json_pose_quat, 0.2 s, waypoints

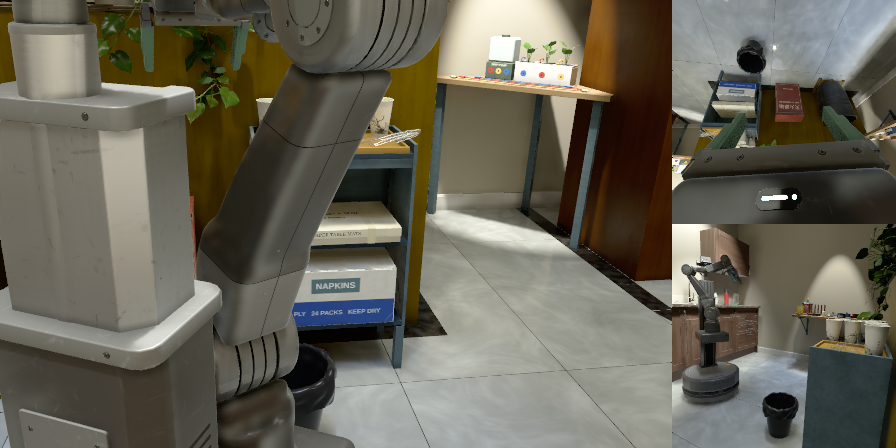R 285 168 1133, 42 35 -84, -65 76 0, 110. Base. Camera -522 -308 1229, 89 29 -35, 31 -95 3
{"arm": {"position": [0.285, 0.168, 1.133], "rotation": [0.266, -0.331, 0.900, 0.096], "gripper": 0.110}, "base": [0.000, 0.000, 0.000]}

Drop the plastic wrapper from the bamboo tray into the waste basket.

{"arm": {"rotation": [0.266, -0.331, 0.900, 0.097]}, "base": [0.014, -0.007, 0.008]}
